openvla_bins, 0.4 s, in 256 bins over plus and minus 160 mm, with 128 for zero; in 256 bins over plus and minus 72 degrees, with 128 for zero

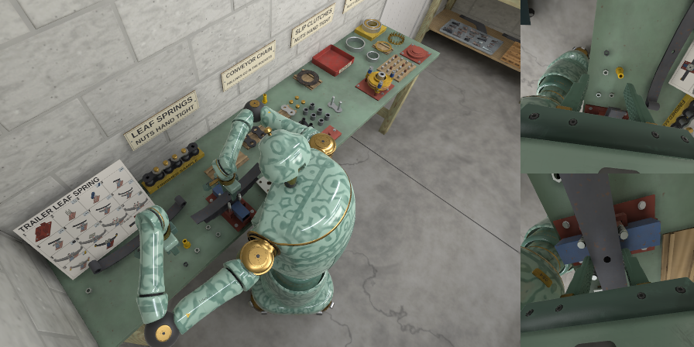R -130 84 1292, 0 53 85, -70 -61 38, 45. L -308 246 1053, 0 53 85, -69 -61 38, 55. Base. Camera 1268, 0 -53 -85

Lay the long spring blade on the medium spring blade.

128 132 135 128 128 128 80 128 128 128 128 128 128 127 128 128 128
